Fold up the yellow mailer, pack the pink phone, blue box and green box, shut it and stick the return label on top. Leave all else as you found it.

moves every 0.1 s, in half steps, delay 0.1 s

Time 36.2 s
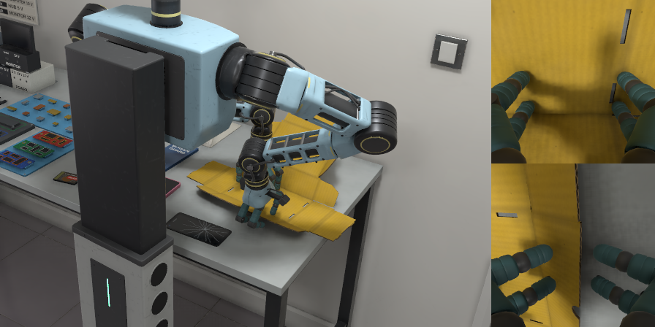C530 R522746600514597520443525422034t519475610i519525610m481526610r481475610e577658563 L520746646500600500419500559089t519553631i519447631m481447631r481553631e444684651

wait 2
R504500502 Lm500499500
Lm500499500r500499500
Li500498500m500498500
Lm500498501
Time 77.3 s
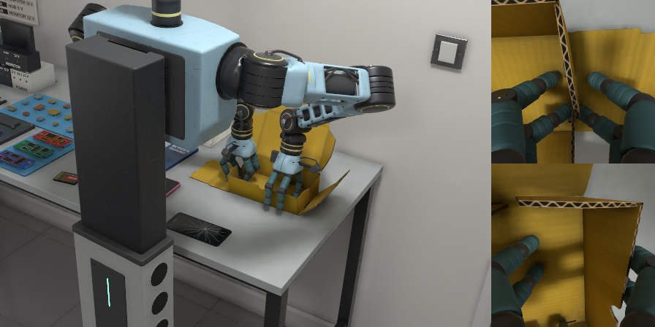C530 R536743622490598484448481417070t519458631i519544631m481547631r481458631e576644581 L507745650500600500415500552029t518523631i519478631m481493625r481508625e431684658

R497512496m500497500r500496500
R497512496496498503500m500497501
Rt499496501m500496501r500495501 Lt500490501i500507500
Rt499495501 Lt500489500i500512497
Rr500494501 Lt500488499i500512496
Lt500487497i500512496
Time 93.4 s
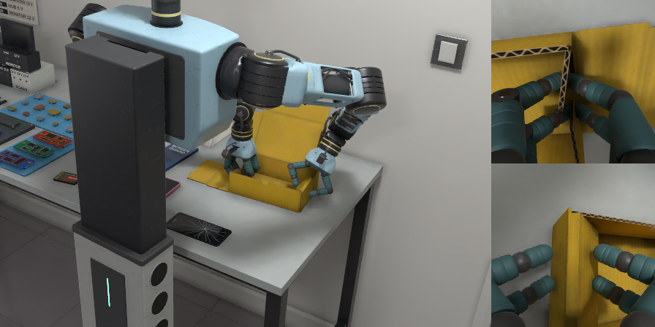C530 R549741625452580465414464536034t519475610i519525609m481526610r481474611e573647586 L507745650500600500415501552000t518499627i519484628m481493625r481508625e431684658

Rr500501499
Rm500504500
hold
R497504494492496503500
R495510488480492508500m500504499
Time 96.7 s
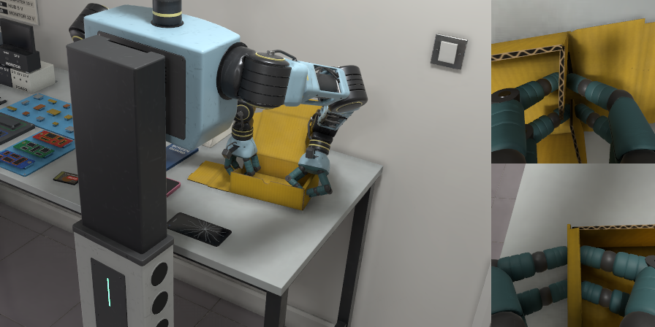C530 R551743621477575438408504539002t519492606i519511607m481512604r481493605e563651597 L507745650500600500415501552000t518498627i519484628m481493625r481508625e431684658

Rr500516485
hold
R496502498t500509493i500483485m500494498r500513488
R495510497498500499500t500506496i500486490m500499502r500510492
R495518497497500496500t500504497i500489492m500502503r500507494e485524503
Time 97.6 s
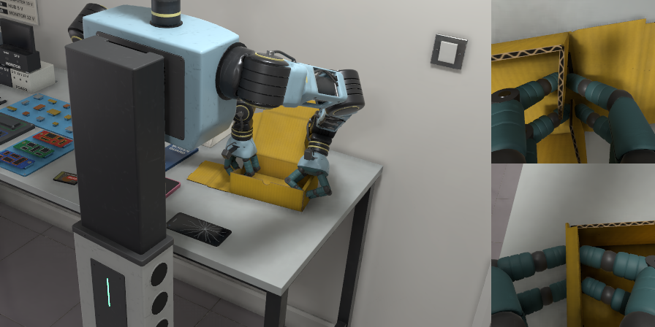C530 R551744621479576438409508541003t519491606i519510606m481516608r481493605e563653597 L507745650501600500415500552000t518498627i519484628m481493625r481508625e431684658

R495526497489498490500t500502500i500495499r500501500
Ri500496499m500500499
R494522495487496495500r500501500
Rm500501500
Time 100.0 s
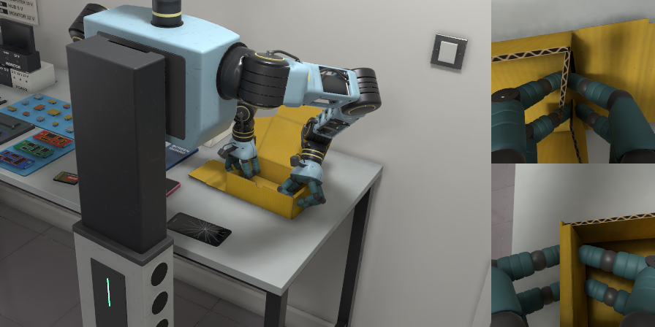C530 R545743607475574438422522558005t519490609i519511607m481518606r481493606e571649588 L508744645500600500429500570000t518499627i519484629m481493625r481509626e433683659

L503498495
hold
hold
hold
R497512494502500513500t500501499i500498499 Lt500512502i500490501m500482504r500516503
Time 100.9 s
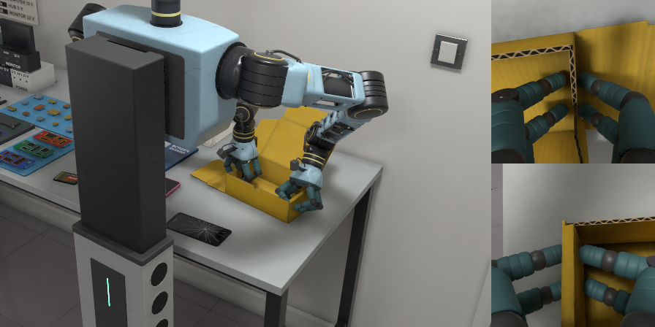C530 R543744605468577444422512562008t519488609i519512607m481518606r481492606e574649583 L508744645501600500431500573001t518513627i519495623m481492624r481508623e433683659

R505502503511500497500t500483502i500516503m500513509r500479504 Lt500494487i500505481m500512475r500488475
R511500508525498486500t500488502i500512503m500507505r500483504 Lt500493475i500501475m500508470r500491470
R515498515542498477500m500502501r500491504e527466458 L499490497t501497478i500495482m500502478r500497478
R514500521555496468500e530472439 L498450499500496500500t500503489i500491493m500496490r500503490
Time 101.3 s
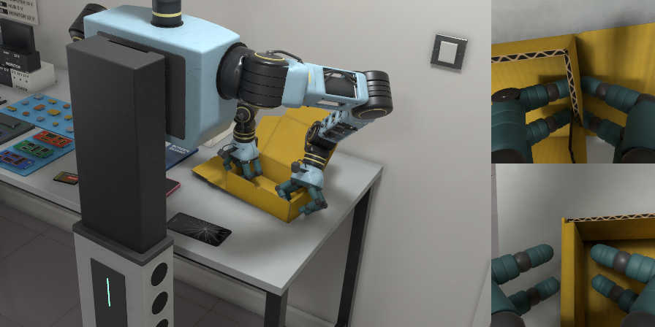C530 R545745607472584453422509562036t519473611i519526610m481528613r481475610e577645579 L509744645500600500431500572000t519511612i519496608m481493610r481507610e433683659

R514506525562496465500i500501501e526490428 L493412505499488497500t500507500i500489503m500493499r500507500
R513512527562496465500e518512426 L472416537494468490500t500507503i500489506m500492503r500509504
R511518526557498469500e512524430 L447450571489448483500t500506503i500490505m500490505r500511505
R507522522544498476500e505528448 L420486600483438473500t500509502i500488503m500487504r500513504
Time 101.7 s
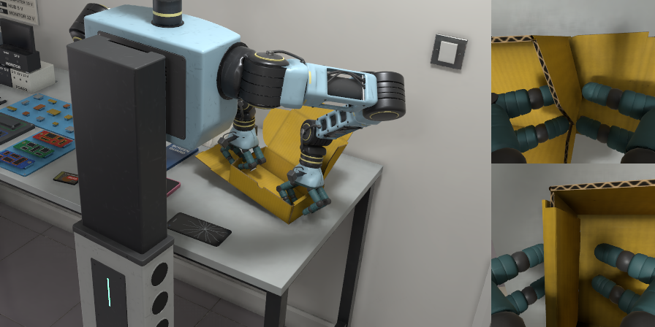C530 R548747611491598483422504562037t519473611i519527611m481526611r481473611e581645567 L507732648503600499424503565016t519517608i519485607m481486606r481514606e427682662

R503524515529500484500e499528468 L405508613480442469500
R500524509e495528484 L399534607484458474500
R500522500506500497500e494524490 L402560591490476484500
R501518498m500501501 L429580562
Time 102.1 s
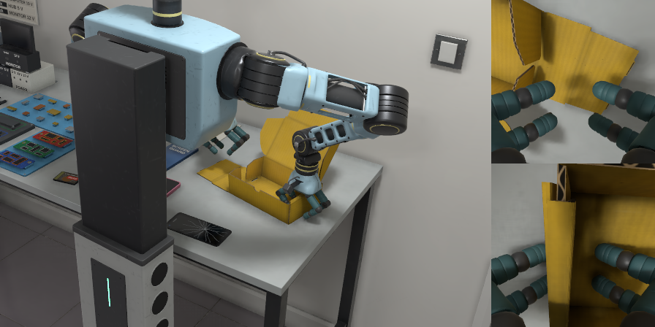C530 R549750614500600499422500562037t519473611i519526610m481525610r481473611e580649563 L492734665520598492410522538033t519525609i519476609m481475609r481524609e403680663

Rm500503502 L458582537
L484560514
Ri500503503m500505503 L494532503
Ri500504504m500505504
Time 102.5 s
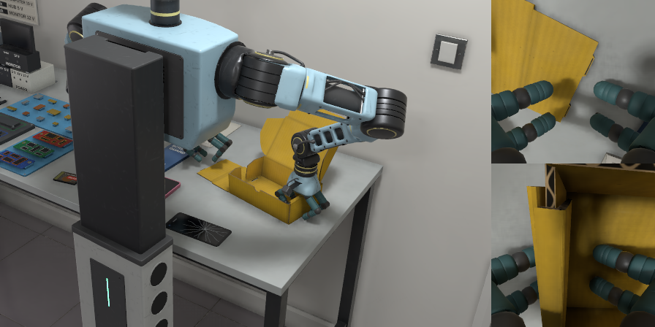C530 R548751615499600501421499562035t519473611i519525609m481524609r481473611e580649562 L485746671522597491410524536034t519525609i519475609m481475609r481525609e399680662

Rm500506504
Rm500507504
Ri500505505m500507505
Rm500508505
Ri500506505
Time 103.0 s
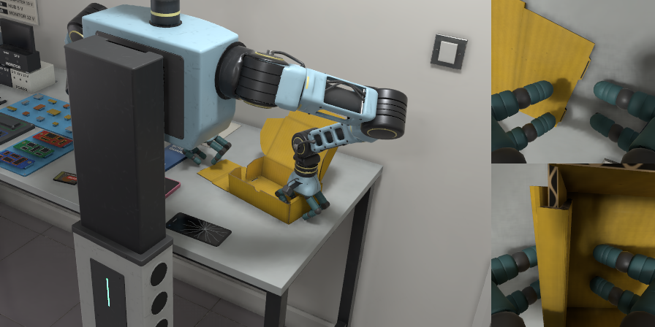C530 R548751615499600501421499562036t519473611i519525609m481524609r481473611e580649562 L484747671522597492410524536034t519525609i519475609m481475609r481525609e399680662

Ri500506505m500509505 L504498497
Ri500506505m500509505
Ri500506506
Rm500510506 L501500498
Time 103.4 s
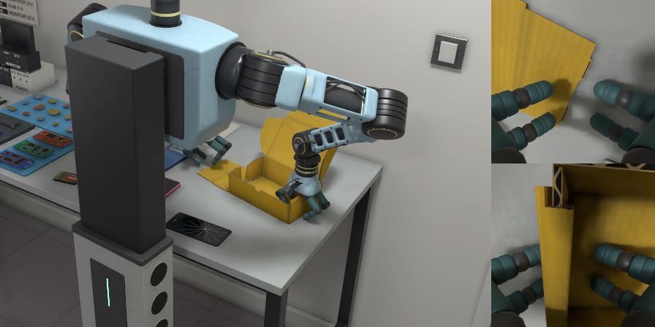C530 R549750615499600501421498562036t519473611i519526610m481525610r481473611e581649562 L485747671522597492410524536034t519525609i519475609m481475609r481525609e399680662

Ri500507506
Rm500510506
Rm500510505
Rm500511505 L512506507500504500500
L535514516500510500500
L544518519500514500500
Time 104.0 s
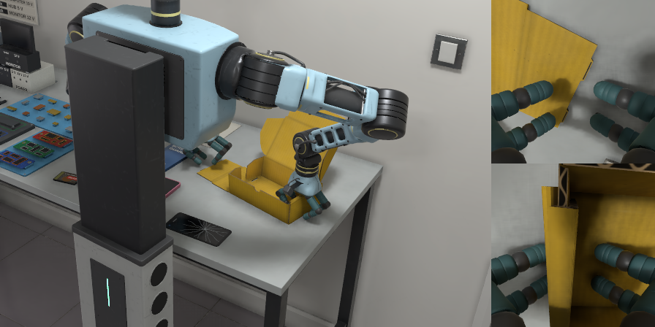C530 R549750614498600501421498562037t519473611i519526611m481526611r481473611e581649561 L486747671522597491410524537034t519525609i519475609m481475609r481525609e401680662

Ri500507506m500511505 L537514511
L524508497501506498500
Rm500512505 L517502489499502497500
L514498487495500488500
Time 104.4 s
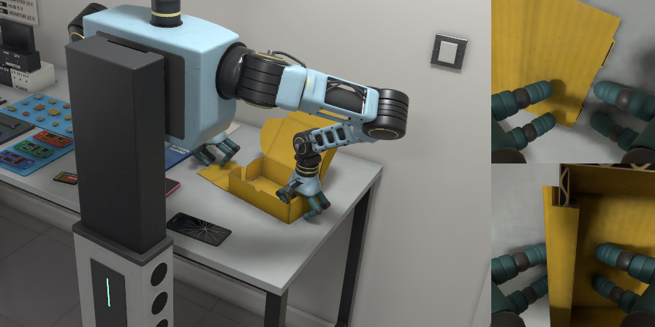C530 R549750614498600501421498562037t519473611i519527611m481526611r481473611e581649561 L491750673522597490412524542034t519525609i519475609m481475609r481525609e406682662

L509494491488500476500
Rm500511505 L505492494483500464500
Ri500508506 L505488494479500458500
L505486494482498461500
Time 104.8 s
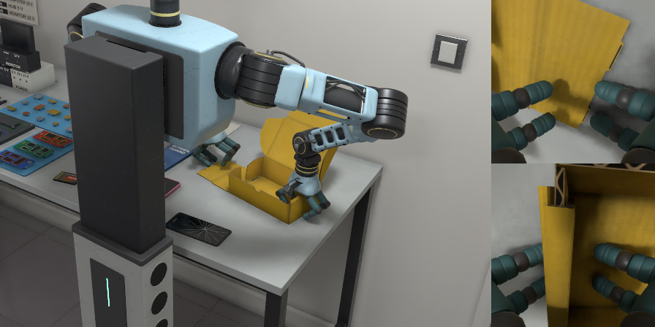C530 R548750615499600501421498562036t519473611i519525611m481527611r481473611e581649561 L492748672534592484417538540035t519526610i519475609m481475609r481525609e401681661

Ri500509506 L507480495485498468500t500499499
Ri500510506 L508476493491498479500t500498498
L511472492
L513472489
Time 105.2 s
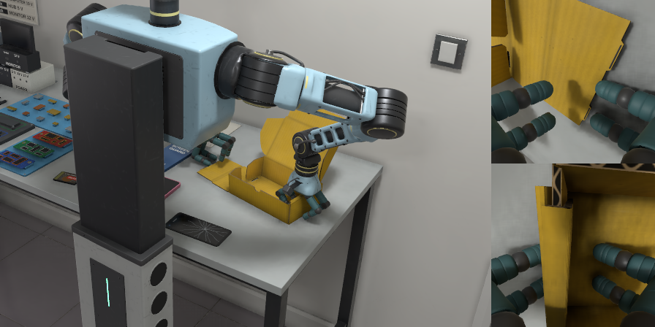C530 R548750615499600501421498562036t519473611i519525611m481527611r481473611e581649561 L492745672549584477425554537035t519527611i519475609m481475609r481525609e396680660

Ri500511506m500512506 L517472484500498500500t500497497
L525472479501498503500
Ri500512506 L530474473502498505500
L537476468503498508500
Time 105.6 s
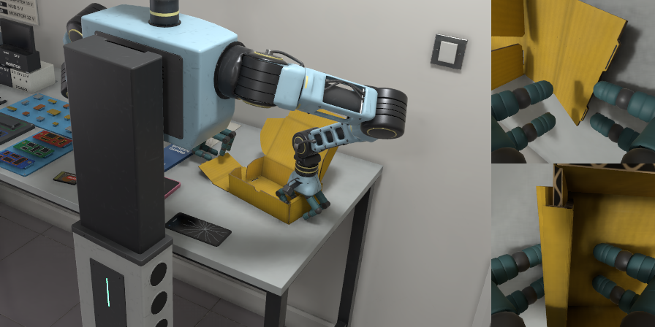C530 R549750615499600501421498562036t519473611i519526611m481527611r481473611e581649561 L493740671548585477424553538032t519524608i519475609m481475609r481525609e396679661

L542478463504496509500t500500501
Rm500511505 L547480457504504509500t500501501
Ri500512505 L549482449505514507500t500501502
Ri500513505 L551478441506526510500t500502502
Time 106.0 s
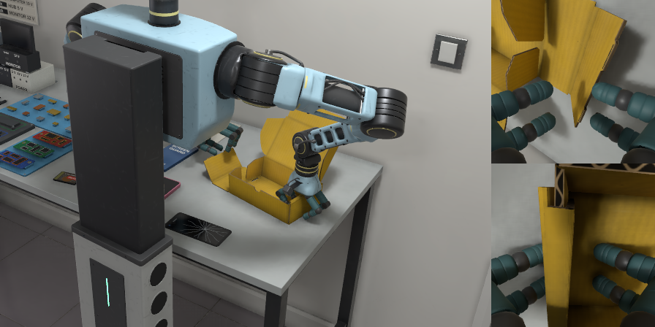C530 R549750614499600502421498562036t519473611i519526611m481527612r481473611e581649561 L498734666542588478422548540032t518523607i519475609m481475609r481525609e403680662

L555470434510532512500t500503503
L559460431512532515500
L563456431512530515500
L565460432510524512500t500502501
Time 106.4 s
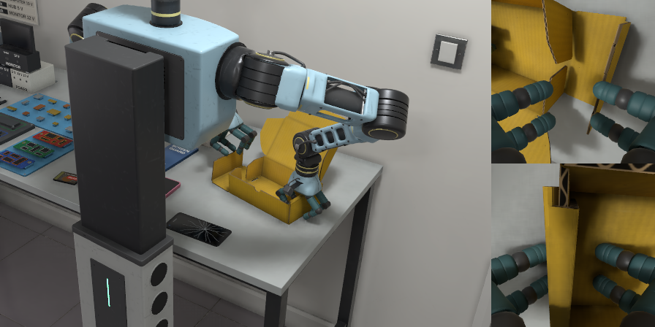C530 R549750614499600502421498561038t519473611i519527611m481528612r481473611e581649561 L507729655531592477427539556034t518525610i519475609m481475609r481525610e416681664

L565468437t500500499
Rm500510504 L561474444498508499500
L555478452491502491500
Rm500509504 L547484457483500480500
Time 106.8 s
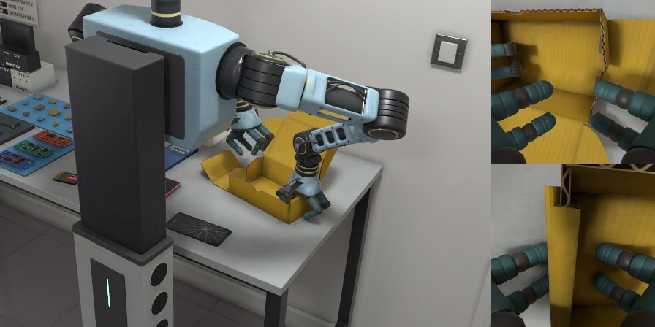C530 R549750614498600502421497561038t519473611i519527612m481528612r481473611e581649561 L518724645526594476431535563034t518525609i519475609m481475609r481525610e429681662

L541494461477500475500
L535506468475500471500
L529516475473500470500
Ri500511504 L515510490
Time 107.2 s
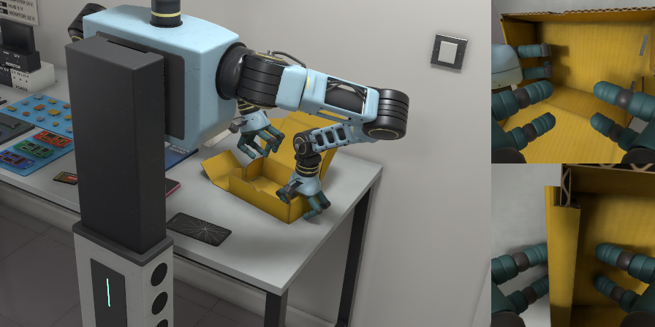C530 R549750614498600502421497561038t519473611i519527612m481528612r481473611e581649561 L525723638538586465437551558034t518525609i519475609m481475609r481525610e428684659

L494490508497498496500
Rm500508503 L469460529511498510500
Ri500510504 L446434546513500514500
L426436563511500513500
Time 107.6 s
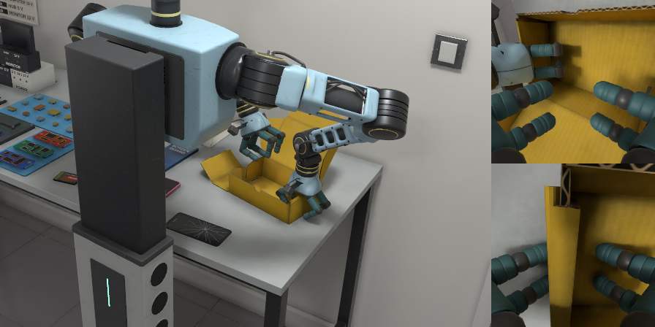C530 R549750614498600502421497561038t519473611i519527612m481528612r481473611e581649561 L524720640541584464438554556034t518525609i519475609m481475609r481525610e425683661

L407462578510500515500
L395494587514500516500
L388512593515502519500
L394516586515502519500
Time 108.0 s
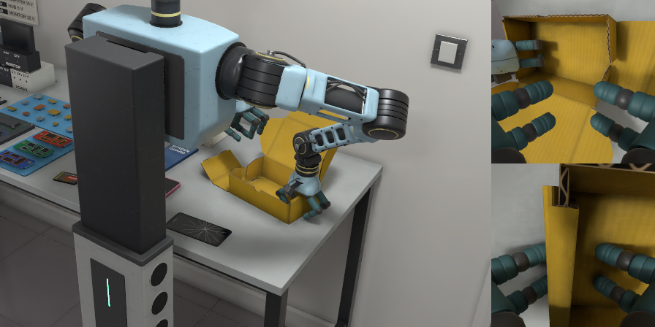C530 R549750615498600502421498561038t519473611i519527611m481527612r481473611e581649561 L509714652534589471434545560034t518525609i519475609m481475609r481525610e413678667

L406514575514502516500
Rm500508503 L432512557510500512500
L461506531505500507500
L484504514
